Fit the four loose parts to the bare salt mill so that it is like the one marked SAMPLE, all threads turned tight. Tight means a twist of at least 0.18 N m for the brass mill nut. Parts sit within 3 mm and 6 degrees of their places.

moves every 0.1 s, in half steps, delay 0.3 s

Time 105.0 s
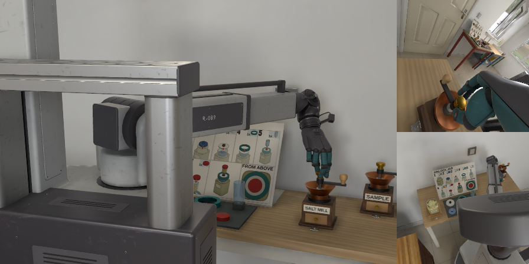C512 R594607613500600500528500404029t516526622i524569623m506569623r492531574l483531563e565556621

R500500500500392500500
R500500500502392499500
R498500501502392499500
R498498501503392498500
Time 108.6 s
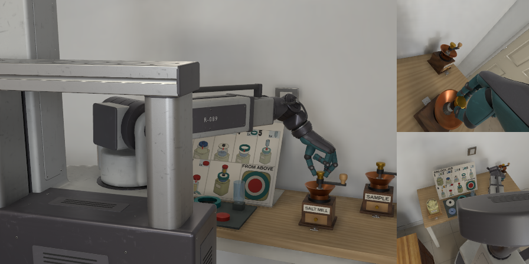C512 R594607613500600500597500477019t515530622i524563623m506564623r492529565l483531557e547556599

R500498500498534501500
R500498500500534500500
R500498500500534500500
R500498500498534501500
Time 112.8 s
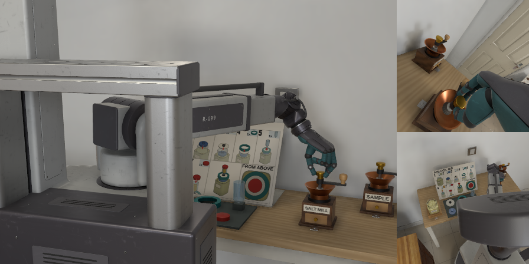C512 R594607613500600499592500460022t515528622i524565623m506565623r491532578l482532570e549556603

Rt503527489i497484496m500487495r500499496l502499496
R501498502500504500500t504529487i497483495m500486494r500499496l501500496
R501498502500516500500t504530487i497482495m499485494r500499496l501500496
R498500501500528500500r500499496l501500496
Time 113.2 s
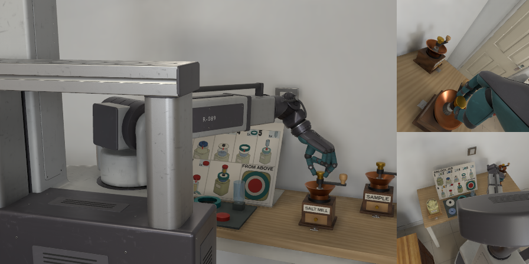C512 R594607613500600500592500461020t515530621i524564623m506564622r492531575l483531565e549556603

R498500501500532500500r500499496l501500496
R500500500500534500500t506530486r500499496
R499500498498536501500t508530486r500499496l500500497
R497500500498536501500r500500496
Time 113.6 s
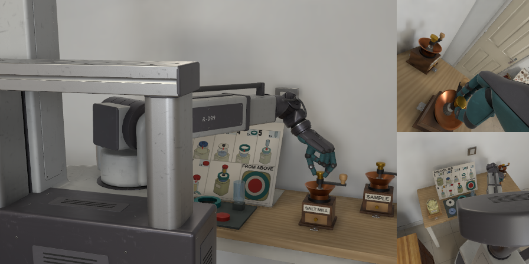C512 R594607613500600500584500446019t512530622i524563623m505564623r492529570l484531560e550556607

R497500500498528501500r500500496
R499500498500518500500
R499498498500514500500t512530486m500484493r500500497
R497498500500514500500
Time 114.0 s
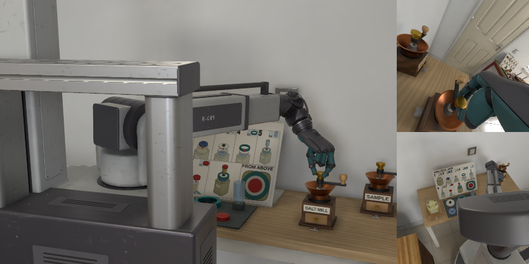C512 R594607613500600500570500428019t510530621i524563623m505565623r492529566l483531557e554556613

R497500500498512501500
R497500500500512503500
R500498500501514502500t513531486i497482495
R500500500500514500500
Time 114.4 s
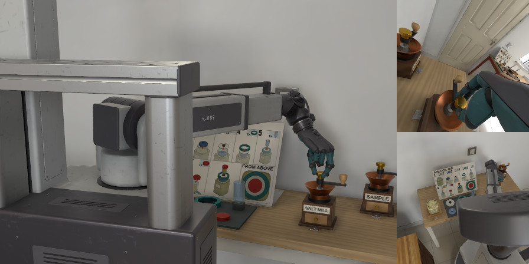C512 R594607613501600500563499422018t510530621i524563623m505564623r492529565l483531556e556556615

R501500502500512500500t514531486m500486494
R501498502500512500500
R501500502500514500500
R500500503500514500500t516531485
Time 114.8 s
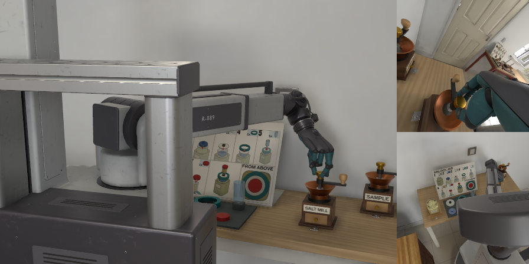C512 R594607613500600500556500417018t510530621i525563623m506563622r492529565l483531556e557556616

R500500503500512500500
R501500502498512501500
R501500502498514501500
R498500501500514500500
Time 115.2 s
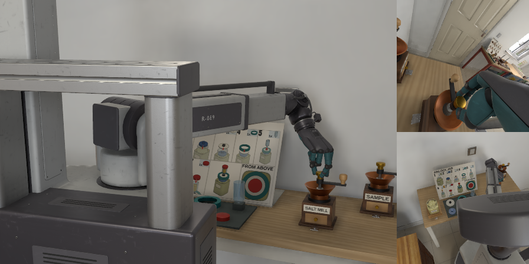C512 R594607613501600500549500413018t513530622i526562623m506563623r492529565l483531556e559556617

R498500501500512500500
R498500501500512500500
R498500501500514500500
R498500501500514500500
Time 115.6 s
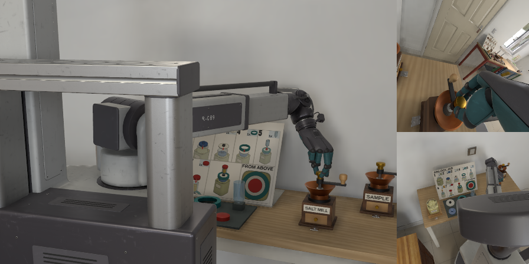C512 R594607613500600500541500409018t515530622i526562623m506564623r492529565l483531556e561556619

R498500501500498500500
Rt512532484i495483494m499485493
hold
hold
